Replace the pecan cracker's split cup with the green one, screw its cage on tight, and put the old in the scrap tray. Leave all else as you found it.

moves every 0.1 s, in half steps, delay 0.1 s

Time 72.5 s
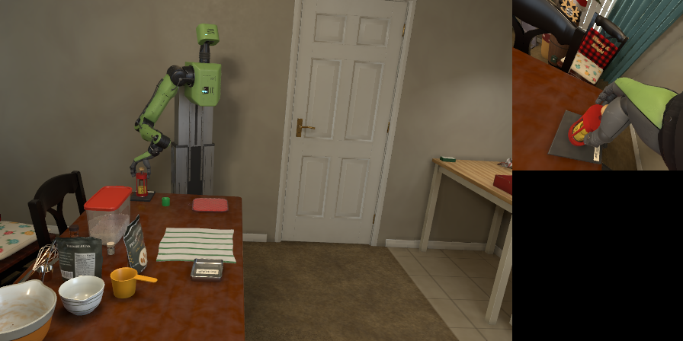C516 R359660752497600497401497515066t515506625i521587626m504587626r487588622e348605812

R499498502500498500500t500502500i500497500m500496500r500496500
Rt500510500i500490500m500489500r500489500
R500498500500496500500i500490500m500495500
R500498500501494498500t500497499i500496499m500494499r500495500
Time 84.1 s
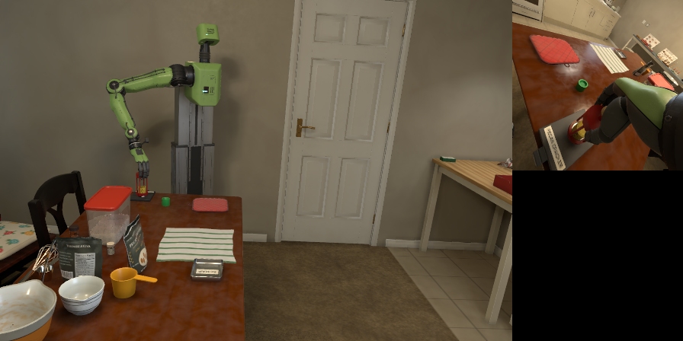C516 R362659754500600498570499429051t516511624i521576625m504578626r487571621e313554803

R492500504490464500500i499488498m500490498
R494500501496488499500t497521497m500489497
Rt497519497
hold
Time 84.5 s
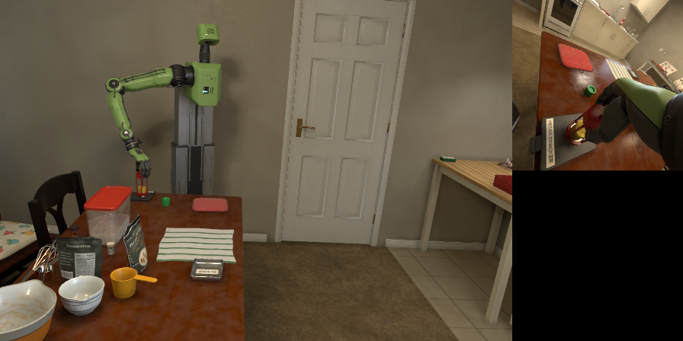C516 R362659754502600494581495441051t516512624i521577626m504579626r487572621e313553802

Rt498514499i499491499m500491498r501498500
R496500499500502500500t499505500i500497500m500497500r500499500
R496500499503506500500t500499500i500501500m500501500r500501500
R497502497503510500500t500497500i500502500m500502500r500502500
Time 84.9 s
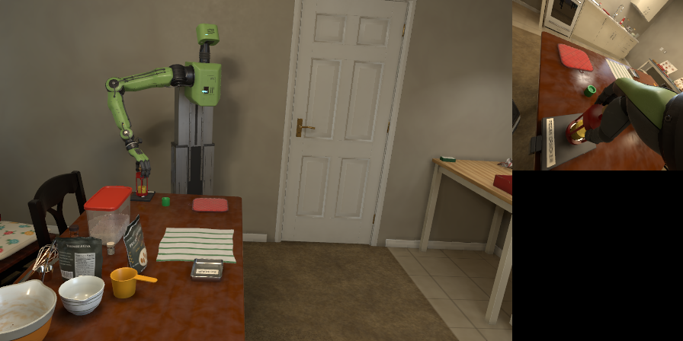C516 R361659754501600496580496440053t516512625i522579626m504581627r487573622e313552801

R498502496504518501500t500496500i500502500m500502500r500503500
R499504494509536502500t500495500i500503500m500503500r500504500
R502504494510556503500t499495500i499508500m500506499r500513500
R505502494509568505500t499497500i499508499m500505499
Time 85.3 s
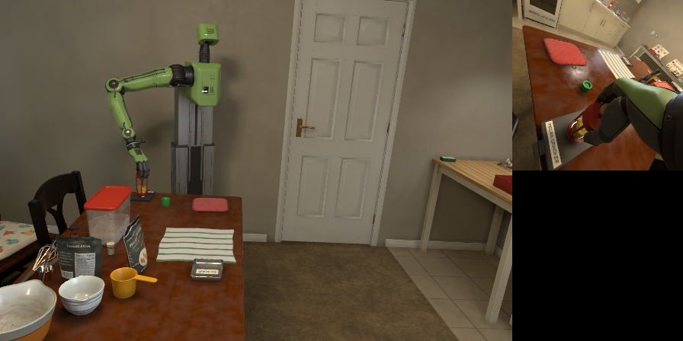C516 R361660753499600503555503417065t516506625i521586626m504586626r487583622e313554803

R504500495503572505500t499499500i499505499m500502499
R501500496500586503500i500500499
R497498495497602500500t499501500i500498500r501501500
R495498496497608500500
